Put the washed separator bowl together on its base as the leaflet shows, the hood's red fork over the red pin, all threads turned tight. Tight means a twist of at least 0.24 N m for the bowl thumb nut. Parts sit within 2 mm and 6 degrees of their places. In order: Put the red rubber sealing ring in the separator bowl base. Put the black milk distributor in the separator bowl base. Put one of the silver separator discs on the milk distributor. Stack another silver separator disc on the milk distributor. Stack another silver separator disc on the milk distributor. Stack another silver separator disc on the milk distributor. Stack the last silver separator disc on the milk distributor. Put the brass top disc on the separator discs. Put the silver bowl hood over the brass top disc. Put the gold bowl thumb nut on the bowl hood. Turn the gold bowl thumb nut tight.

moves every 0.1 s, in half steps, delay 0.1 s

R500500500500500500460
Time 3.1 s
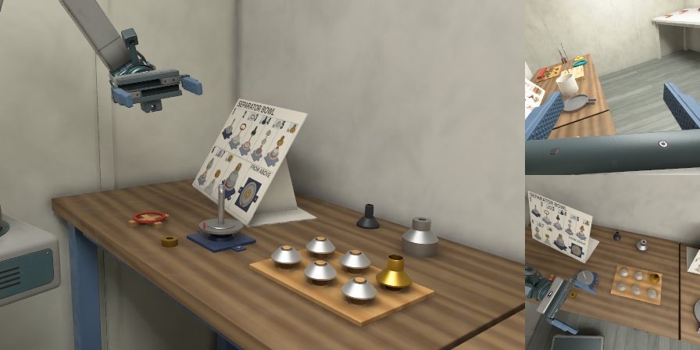C512 R463516475545507411412516456110e390444494

R497508497506506500460
R490520492517516500460
R479538488532532501460
R467554485548548499460
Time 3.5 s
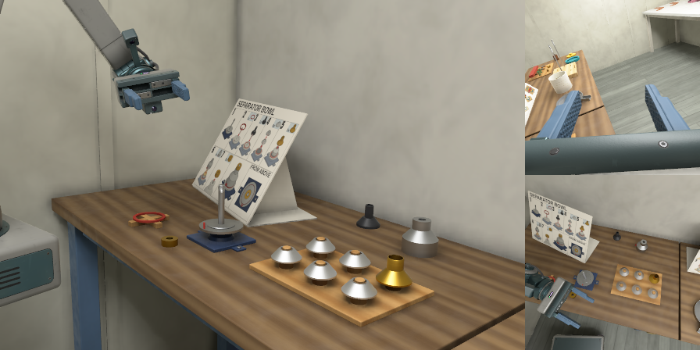C512 R461520474535517408407520468041e391444494

R456566492559562497476
R450570502563572492500
R447566516562580489500
R450558530556584487500
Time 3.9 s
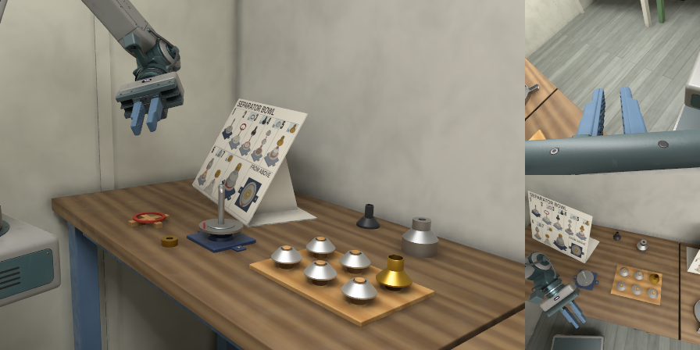C512 R451533474494554416407527525017e397443491

R456550543552588486500
R463544552548590486500
R471534560544594487500
R480526563537596486500
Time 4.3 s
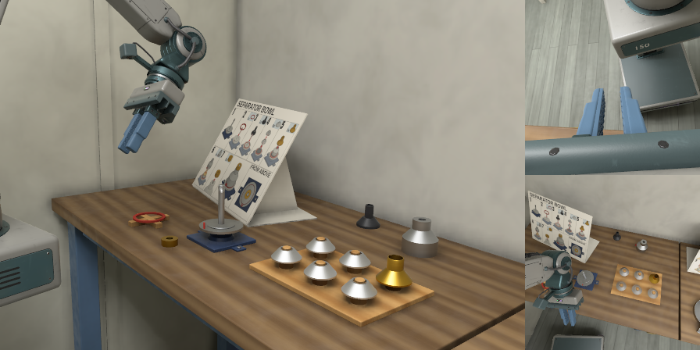C512 R443542484459579455444517581017e401442486

R492520567534598489500
R502514569531598492500e506494479
R513508567528600494500e502492477
R520502565525600497500
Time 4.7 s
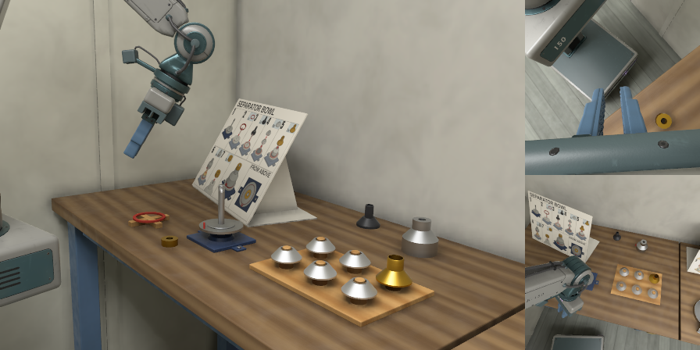C512 R443546498451587505510499600017e403441482

R531496559523600500500
R540494553523600502500
R547492546521602506500
R552488539520602510500
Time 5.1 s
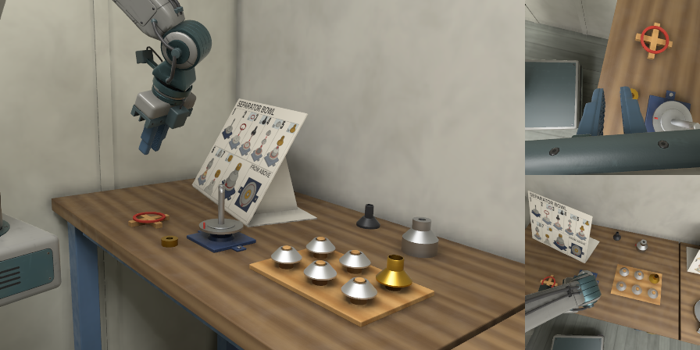C512 R451545509470583548572487568017e402438475

R558486528521600512500
R561486519522600515500
R559486509521596517500
R555486502521588517500
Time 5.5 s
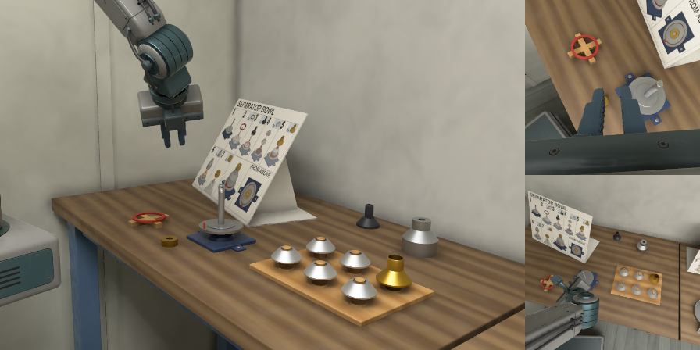C512 R464542513504573568599490504017e399436468

R544490495518572515500
R533494493515552512500
R519496496508530507500
R507498498504514501500
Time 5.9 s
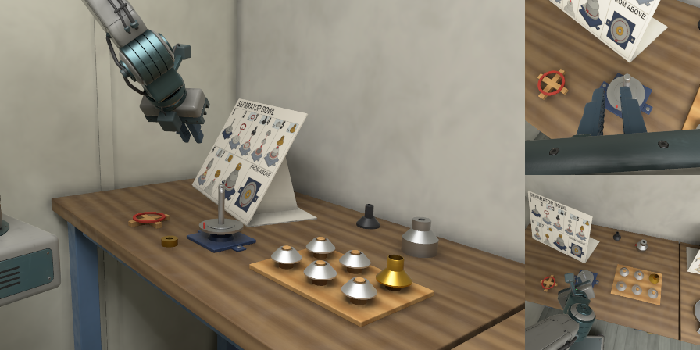C512 R471540512526567569594500465017e397435464

hold
R498500499500500500500
hold
hold
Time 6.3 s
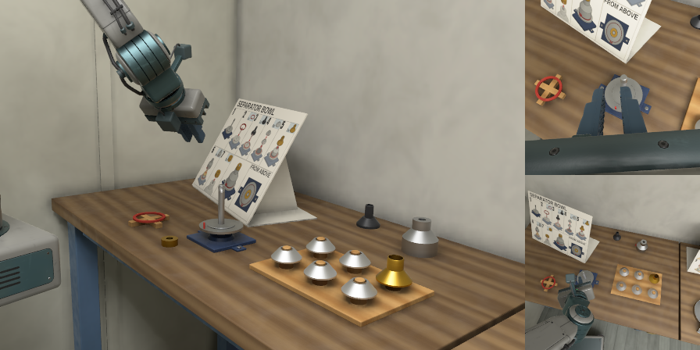C512 R471540512527567569593500463017e396435463

B502500500
B511500500
B525500500
B536500500
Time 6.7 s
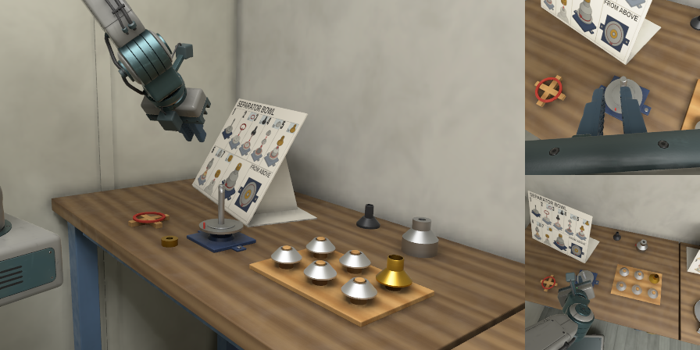C512 R473540515527567569593500463017e399435467

R502504505 B537500500
B526500500
hold
hold
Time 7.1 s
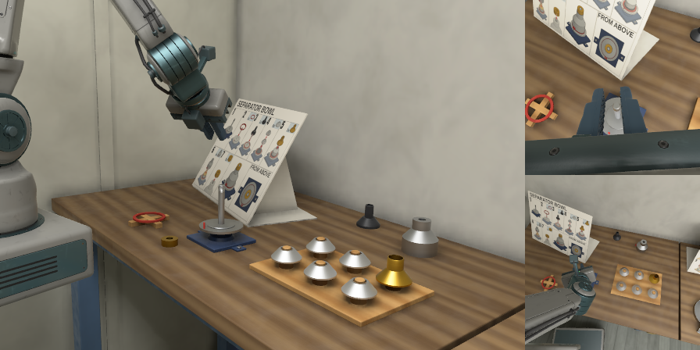C512 R481541524527567569593500463017e406435476

hold
hold
hold
hold
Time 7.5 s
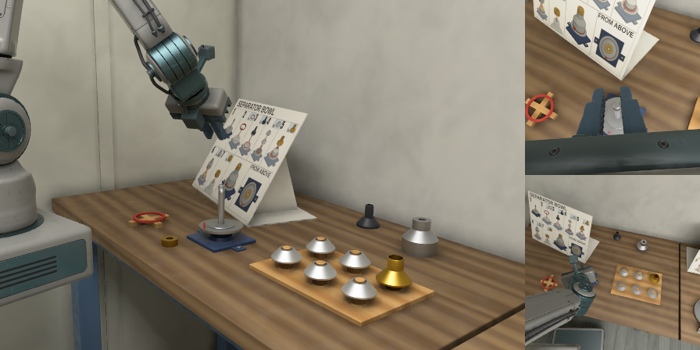C512 R480540524527567569593500463017e406435475

R493510508498496499500
R486524520497492497500
R474544535493484495500
R463560546491478495500
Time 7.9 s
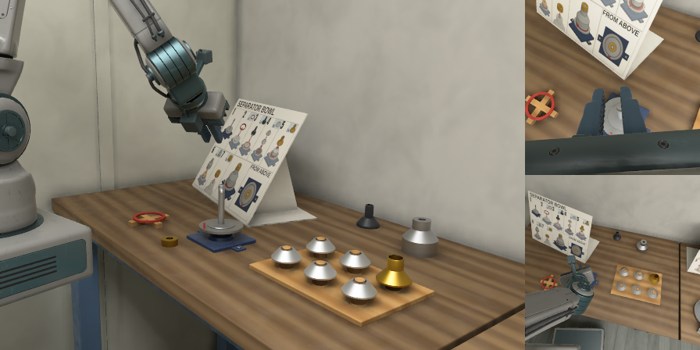C512 R478543526525568569594498467017e407436477

R452574554493474497500
R441582559494472498500
R435584559496472499500
R431582557497472501500
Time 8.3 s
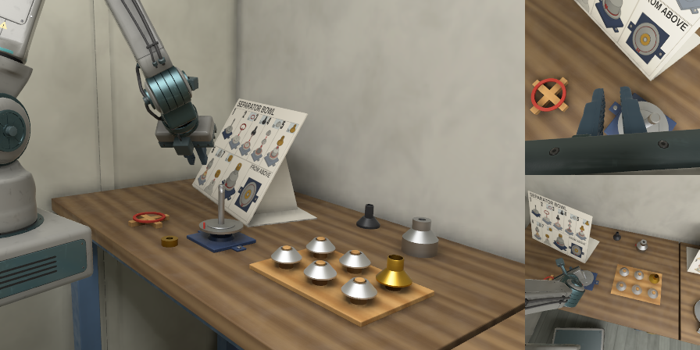C512 R468559537514571569599495485017e413441493

R430582555500474504500
R431582553502478505500e523562596
R438580545505482504500e523568592
R446572535505486504500e521566581
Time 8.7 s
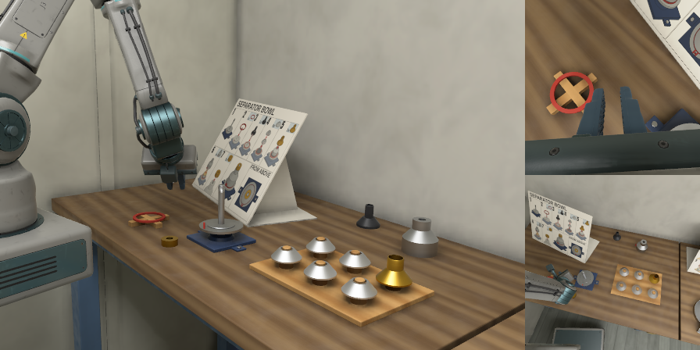C512 R452577549499571571600498504017e419455517

R464556523505492504500
R477538515503496503500
R488518508502498501500
R495506502
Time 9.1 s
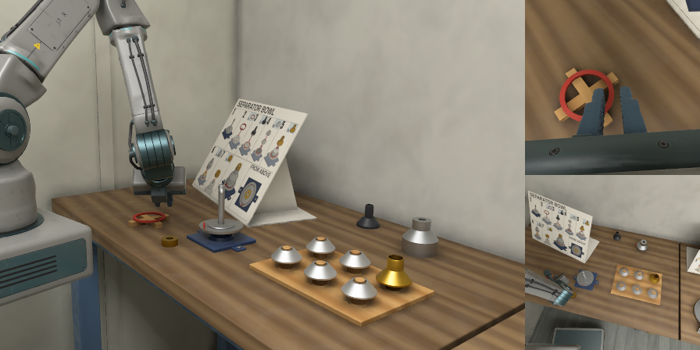C512 R447586553494569572600500508017e422463526

hold
hold
hold
R499506508
R500514517
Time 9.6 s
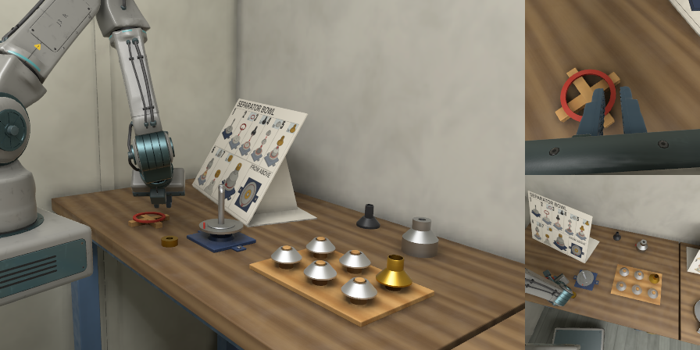C512 R446586553494569572600500508017e422463526

R498528527
R499534532
R498534523
R500528511
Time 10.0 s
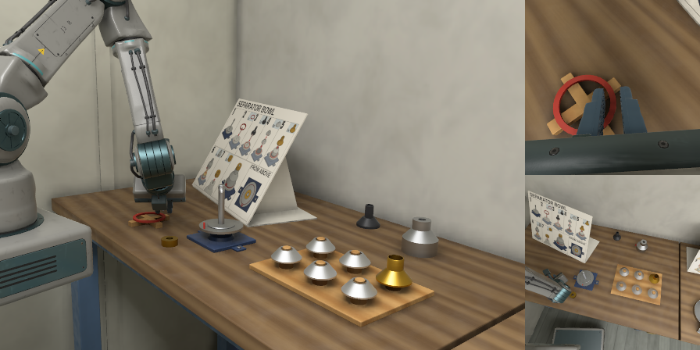C512 R446593558494569572600500508017e422469531

R502516501
hold
hold
R499502502500500500483
hold
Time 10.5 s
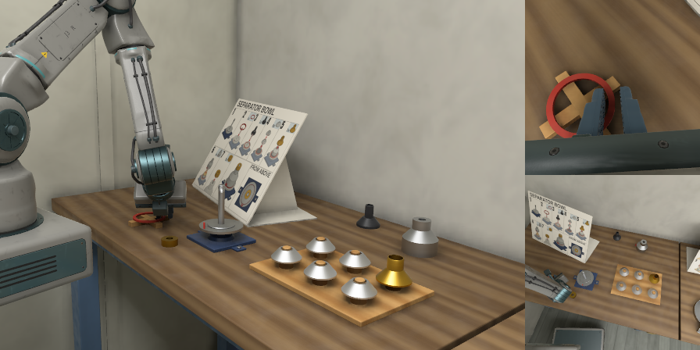C512 R446594558494569572600500508017e423471533

hold
hold
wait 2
R500484500
R506464496
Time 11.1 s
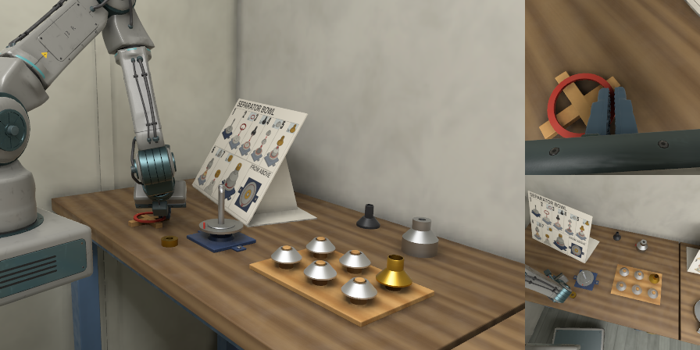C512 R446594559494569572600500508005e423470532

R524442481500506500500
R546432464500512500500
R560424454500514500500e496438432
R566422450500516500500e493440427
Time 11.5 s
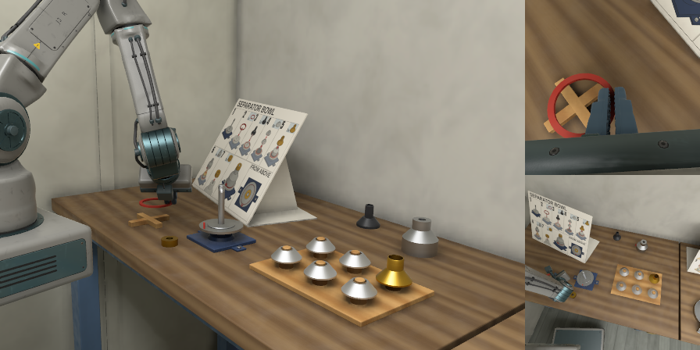C512 R452583554498569573600500503005e422462524

R568424449500516500500e493446427
R572428446500518500500
R577434444499518502500
R580442441500520500500
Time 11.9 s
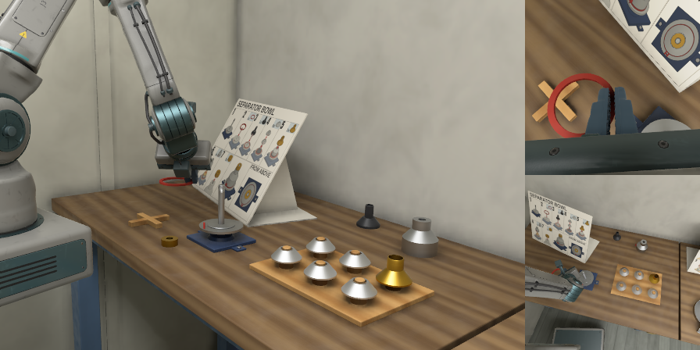C512 R466568544507569573600500491005e421451510

R586460436500520500500
R589480435500520500500
R585502438500520500500e543520505
R574522447500518500500
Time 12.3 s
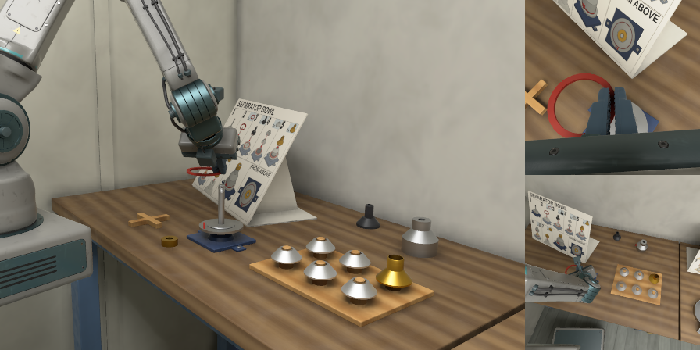C512 R484561531516568571597500477005e424447501

R547542466500512500500
R522556487
R503568499
R499574502
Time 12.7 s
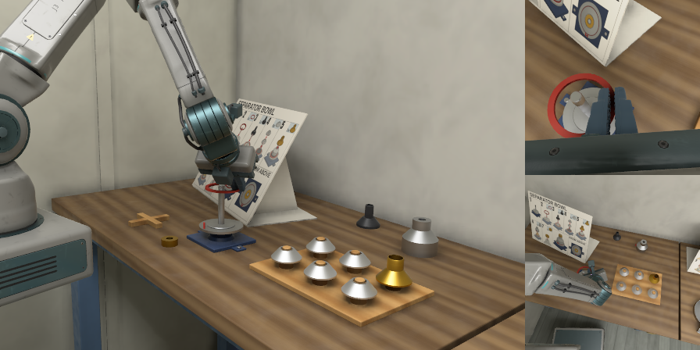C512 R492571525521568570596500470005e437457507

R500566500
R503550499
R500526500
hold
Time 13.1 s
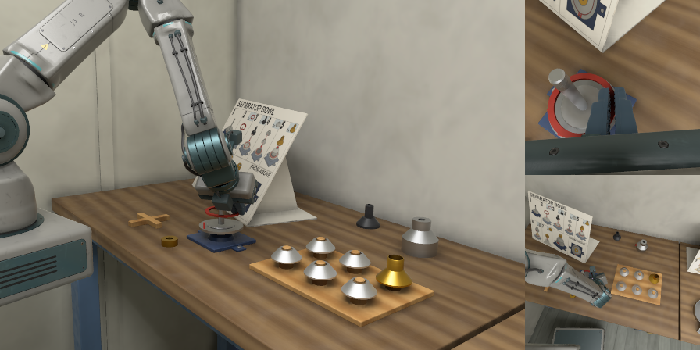C512 R492582525521568570596500470005e444465511

hold
hold
R495510507500500494500
R493518512500500489500e497518525
R493526512500500489500
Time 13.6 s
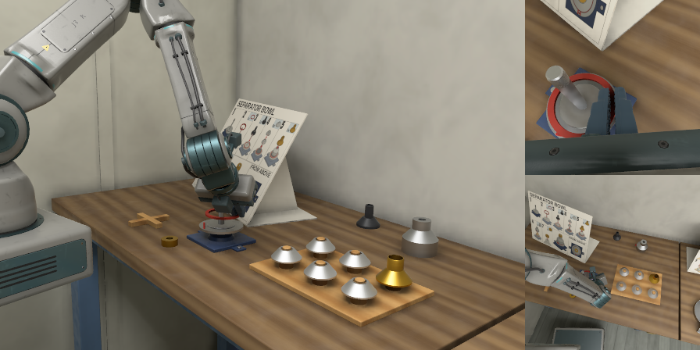C512 R491583526523568570596498471005e444467514

R497524507498500493500
R497518501
hold
hold
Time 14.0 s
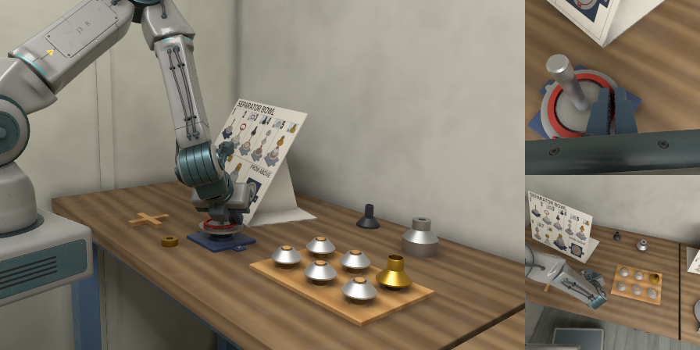C512 R491587527526567569595494471005e445470516

R500500500
hold
R500500500500500500510
hold
hold
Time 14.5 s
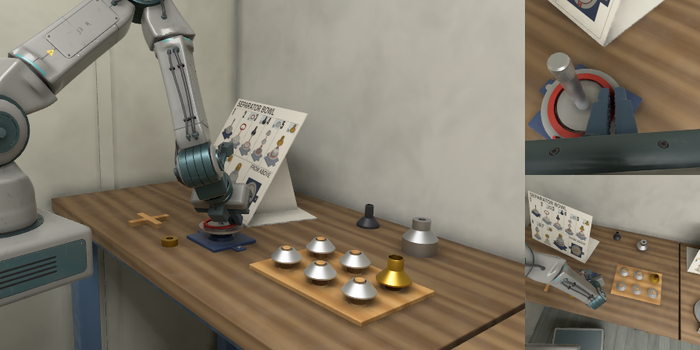C512 R491587527526567569595494470015e445470516

hold
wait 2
R518500509502500501525
R540498517502502501500
R567498532504504500500
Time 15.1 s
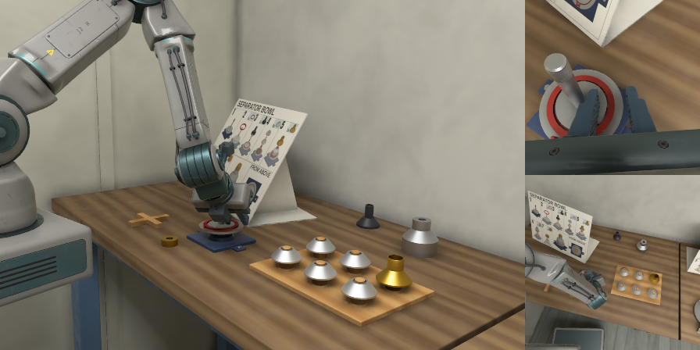C512 R493587527526567570595494470040e446471516

R590494540504504500500
R606492542506504502500
R612490542506506502500e529534502
R612492544506506500500
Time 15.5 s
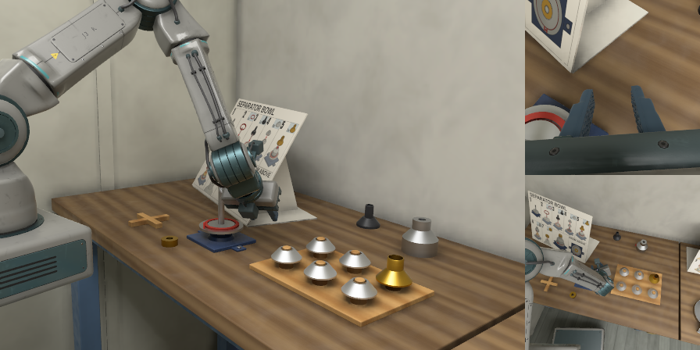C512 R511586535527565571595496468040e451476516

R611492546506506500500
R612492544506506500500
R612492542504506500500
R612492544505506498500e539556498
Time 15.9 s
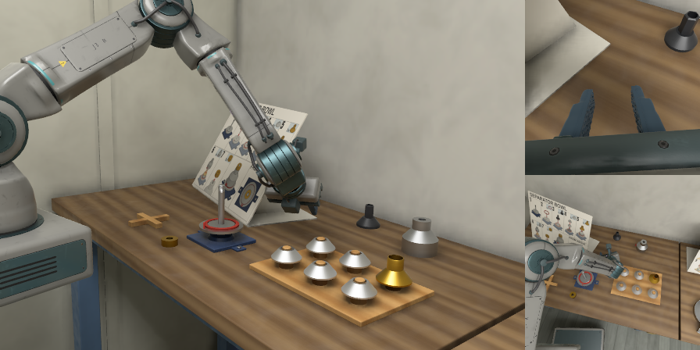C512 R534585545529562573593498464040e459485515

R612490544507506498500e539564498
R610492544506504500500
R602494541506504500500
R580494530504504500500
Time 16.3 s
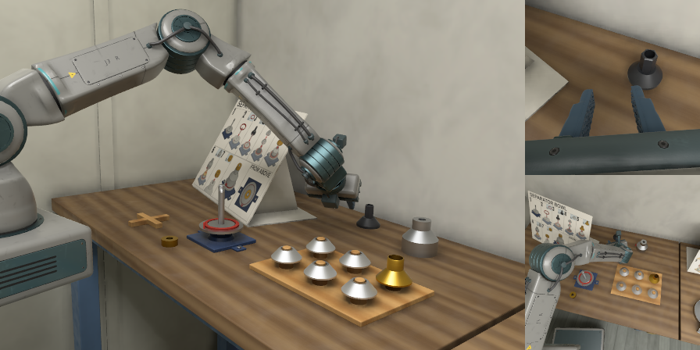C512 R557584554532559574592500461040e467498513

R556496521503504499500
R530496511
hold
hold
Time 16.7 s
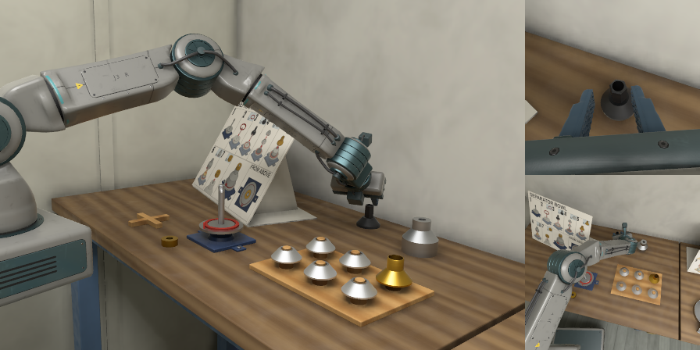C512 R567583557533558574591500459040e471504511

hold
hold
R502502505500496500500
R505506508500492500500
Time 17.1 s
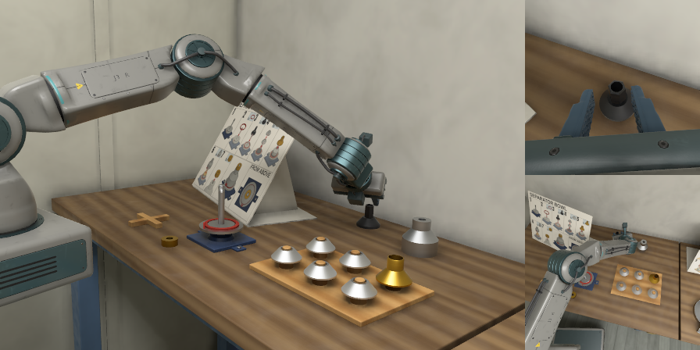C512 R567583558533558575592500460040e471505511

R511514515500484500500
R514520520500478500500
R515526523500474500500
R510530523500476500500
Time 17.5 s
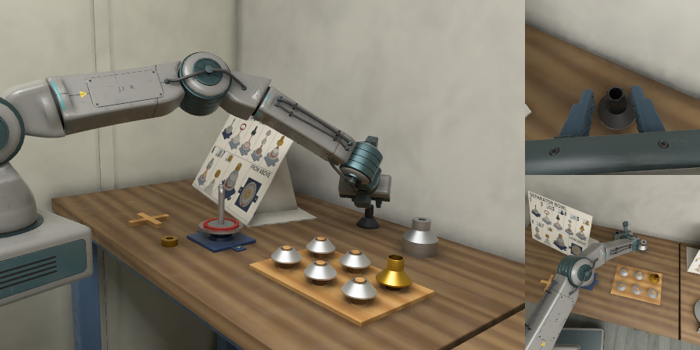C512 R569586562522558579596500473040e476517507

R507532515500482500500
R503528508
R501516503
hold
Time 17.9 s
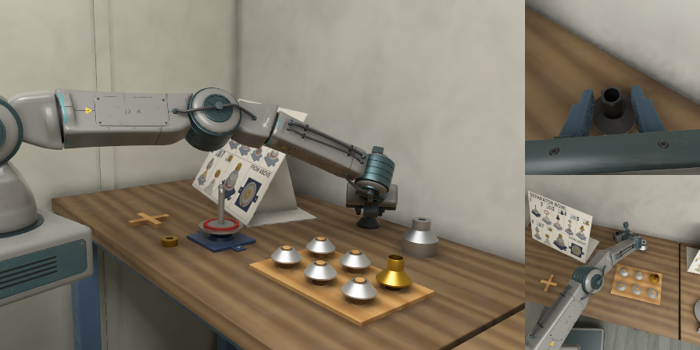C512 R570592564516558580598500481040e479529502

hold
R500502500500498500472
hold
hold
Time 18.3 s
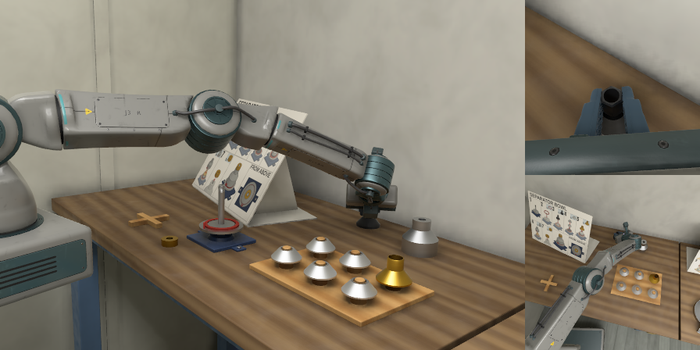C512 R570592564515557580598500481019e479530501

hold
R501502498500500500492
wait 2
R498484499
R493464495
R475440486501498498500e480412531
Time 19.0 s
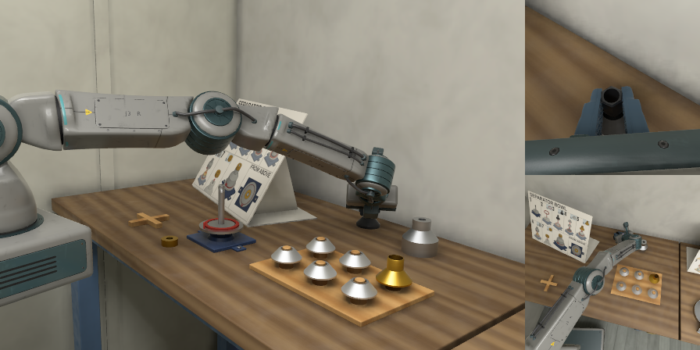C512 R570590564515557581598500481019e479526502

R450430473500496500500e468386539
R432424464500492500500
R425422461500490500500
R422428458500490500500
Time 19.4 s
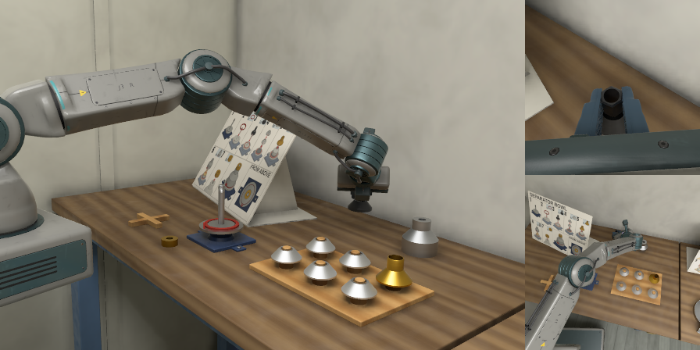C512 R560576558513557581599500484019e471502508

R416434456499490502500
R411444452499490502500e452408501
R408452450499488502500e451418499
R405462447500488500500e453426493
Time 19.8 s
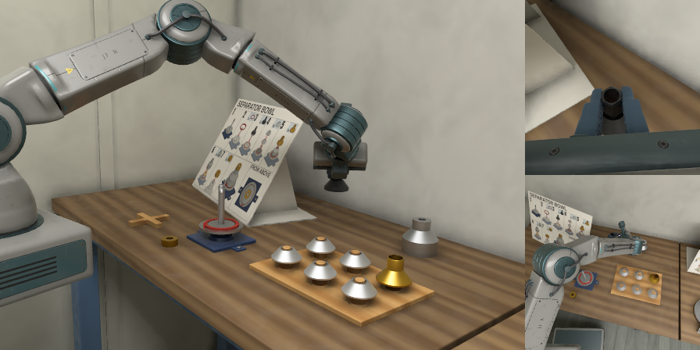C512 R543564549508557582600500490019e462482509

R403470446500488500500e456430488
R401480445499488502500e458438486
R401488445499488502500e461446485
R400494443500488500500e464452482
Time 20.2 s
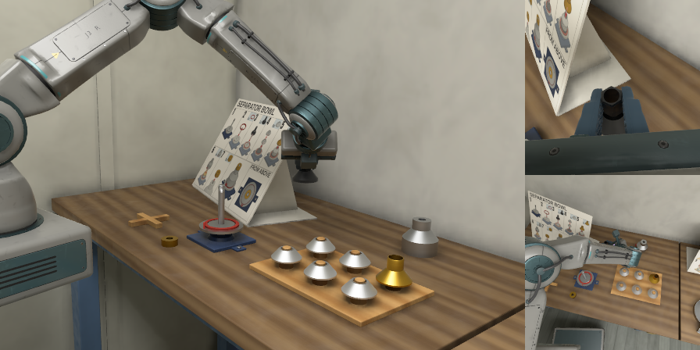C512 R523558539502557582600500498019e453469506

R397494444500486500500e465454480
R399496445497486501500e467458479
R401498445499488502500e470460478
R403498446500488500500e471464476
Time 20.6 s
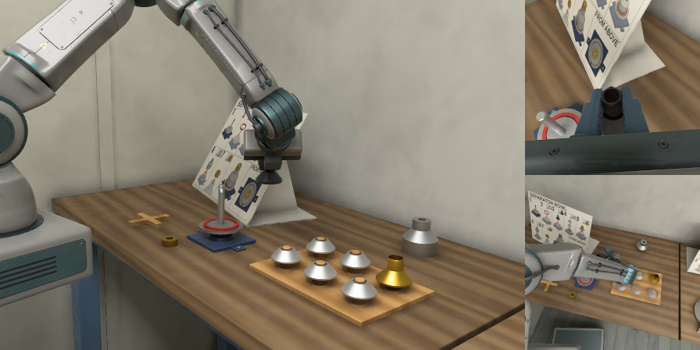C512 R503557528495557582600500506019e446460502

R408496448500488500500e472468477
R428498460
R450498473499494502500
R476500484
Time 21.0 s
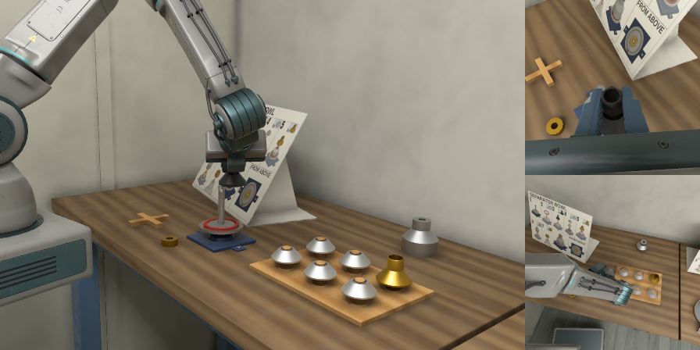C512 R486556519490557582599500512019e441455498

hold
hold
hold
R498500516
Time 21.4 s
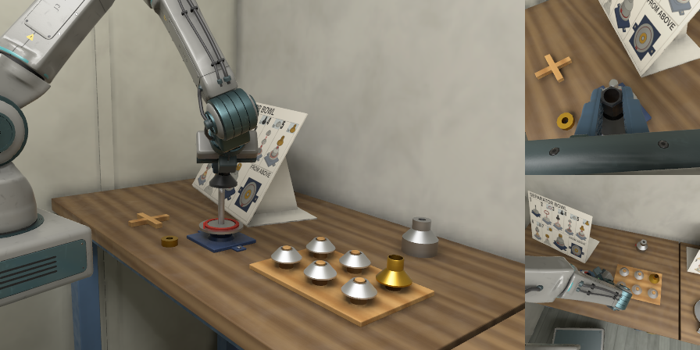C512 R484556517489557581599500513019e441454497

R495500535
R494502555
R493504564
R495508554
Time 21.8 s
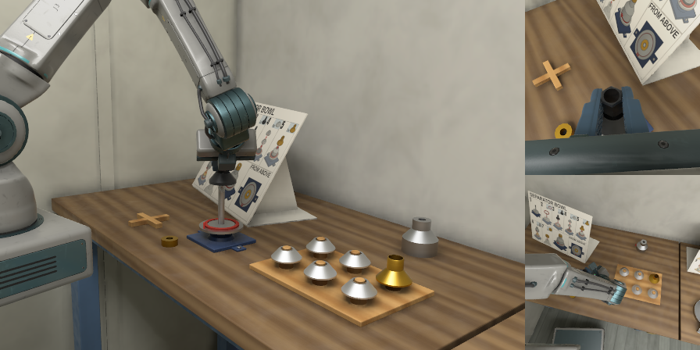C512 R483557527489557581599500514019e438454500

R496514533
R498520510
R499522502
R500534500
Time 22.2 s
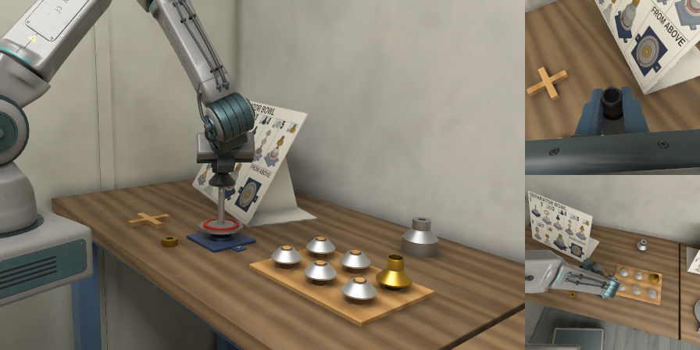C512 R482560531489557581599500513019e439456503

R500546500e529534524
R501558498
R500562500
R500560500
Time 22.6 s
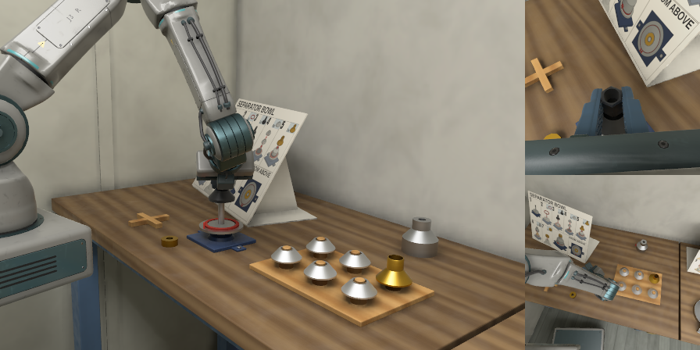C512 R482571531489557581599500514019e446464507

R501556498
R501544498
R500528500
R500512500
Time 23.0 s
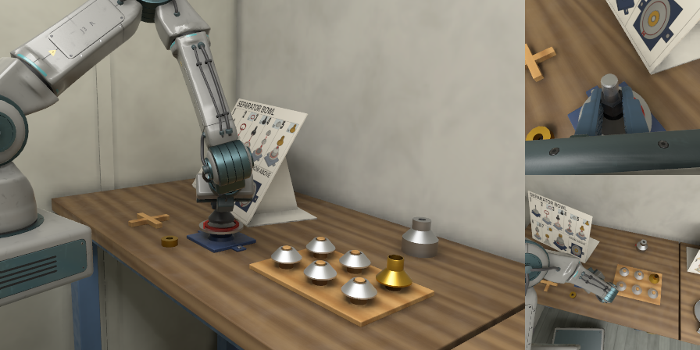C512 R482580531489557581599500514019e451470510

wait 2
R500500500
hold
R500500500500500500519
hold
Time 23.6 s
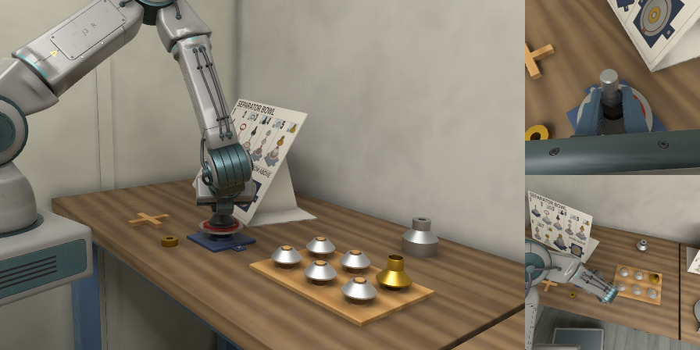C512 R482581531489557581599500513020e452471510

hold
hold
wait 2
R503490486
R505480470
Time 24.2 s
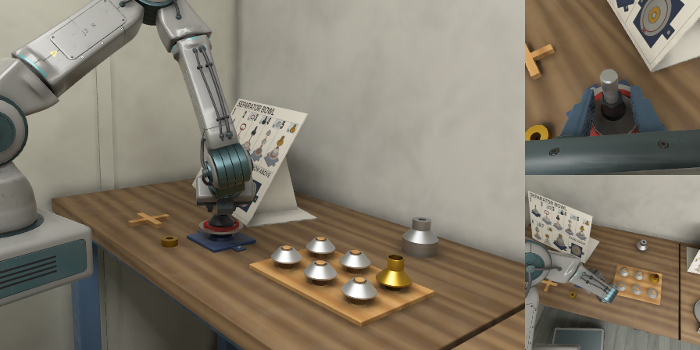C512 R482580530489557581599500514038e452470509

R514468445500504500500e498480476
R524462430498512499500e499476468
R538468427496522499500e501476464
R548480428496532500534e504482467
